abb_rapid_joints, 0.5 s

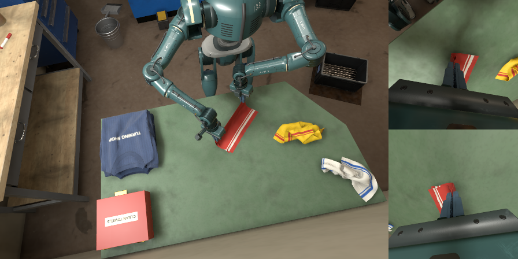R joints 80 43 -98 89 81 -61 -86, 532 -195 868, 17 16 -97, -70 -68 -23, 3. L joints 86 5 -111 108 73 -84 62, 340 -4 870, 17 17 -97, 69 69 24, 3. Torso joints 424. Base. Camera 872 -294 1843, -39 -1 -92, 18 98 -8
T_ROB_R: MoveAbsJ [79.6,43.0,-98.3,88.7,81.2,-61.1,-86.5], vmax, fine, tool0;
T_ROB_R: g_MoveTo 2.8;
T_ROB_L: MoveAbsJ [86.3,5.2,-110.7,107.8,72.8,-83.5,61.5], vmax, fine, tool0;
T_ROB_L: g_MoveTo 2.8;
Set_torso [424.2];
Set_base [0.0,0.0,0.0];

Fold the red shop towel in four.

T_ROB_R: MoveAbsJ [75.0,51.5,-100.0,95.3,76.9,-54.5,-87.3], vmax, fine, tool0;
T_ROB_R: g_MoveTo 5.9;
T_ROB_L: MoveAbsJ [81.4,-4.5,-114.5,103.2,69.4,-83.3,68.4], vmax, fine, tool0;
T_ROB_L: g_MoveTo 5.7;
Set_torso [423.1];
Set_base [0.0,-0.1,0.0];
